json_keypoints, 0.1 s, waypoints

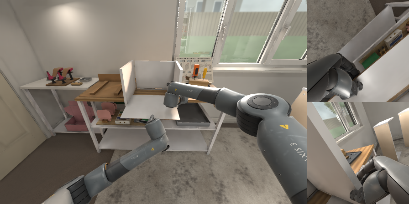R 832 -159 850, 88 11 -47, 13 -99 1, 14, tips 17 31 124, 25 61 125, 6 61 124, -14 58 121. L 688 20 779, 100 -3 6, -6 -5 100, 0, tips 17 -47 121, 25 -61 124, 6 -61 124, -14 -60 121. Base. Head 1 30. Camera 141 2 1201, 87 2 -50, 2 -100 0
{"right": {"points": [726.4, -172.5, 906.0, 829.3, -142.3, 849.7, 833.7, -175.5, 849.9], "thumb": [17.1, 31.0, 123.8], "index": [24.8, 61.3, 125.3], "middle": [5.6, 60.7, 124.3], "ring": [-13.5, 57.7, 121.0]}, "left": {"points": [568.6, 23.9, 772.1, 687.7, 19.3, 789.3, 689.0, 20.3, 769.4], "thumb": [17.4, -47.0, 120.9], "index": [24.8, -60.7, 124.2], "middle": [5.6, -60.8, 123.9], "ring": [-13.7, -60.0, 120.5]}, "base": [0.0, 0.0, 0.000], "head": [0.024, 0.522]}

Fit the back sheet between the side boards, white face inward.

{"right": {"points": [725.8, -173.0, 906.0, 829.5, -148.9, 849.7, 832.2, -169.2, 849.8], "thumb": [19.1, 47.9, 117.8], "index": [23.8, 47.2, 120.3], "middle": [5.6, 58.3, 123.4], "ring": [-13.5, 53.7, 119.8]}, "left": {"points": [598.5, 23.8, 774.7, 717.8, 18.2, 790.2, 718.8, 19.3, 770.3], "thumb": [23.1, -74.3, 104.7], "index": [22.7, -41.5, 116.0], "middle": [5.6, -54.4, 121.1], "ring": [-14.7, -57.8, 119.8]}}
